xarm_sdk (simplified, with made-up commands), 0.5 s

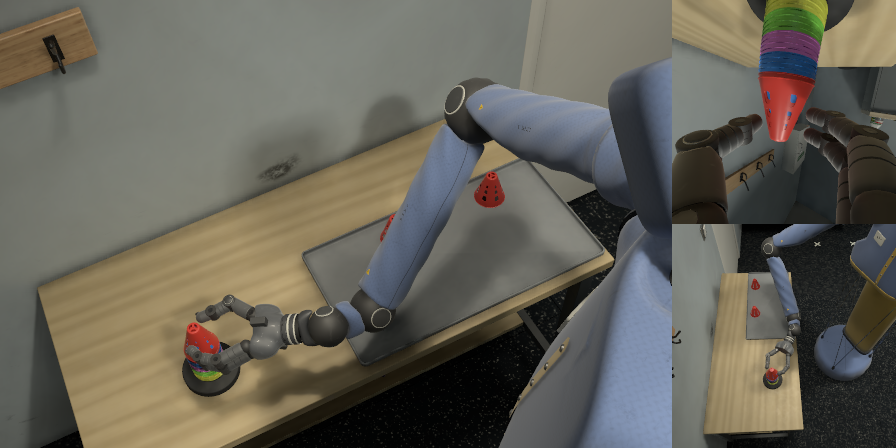R 814 64 163, 85 49 -21, -51 85 -7, 56, tips 0 -40 176, 15 38 178, -15 39 178. Base. Camera 55 487 1570, 39 -45 -80, -82 -57 -8
arm.set_servo_cartesian([814.1, 64.1, 163.3, -160.6, 77.4, -129.9])
arm.set_gripper_position(314)
arm.move_thumb(0.0, -40.3, 176.5)
arm.move_index(15.2, 38.3, 177.7)
arm.move_middle(-15.2, 38.8, 177.9)
base.move(0.0, 0.0, 0.0)

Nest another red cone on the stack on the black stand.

arm.set_servo_cartesian([772.6, -35.5, 179.2, -163.5, 72.9, -130.4])
arm.set_gripper_position(272)
arm.move_thumb(0.0, -35.6, 176.5)
arm.move_index(15.2, 35.1, 177.8)
arm.move_middle(-15.2, 34.6, 178.0)
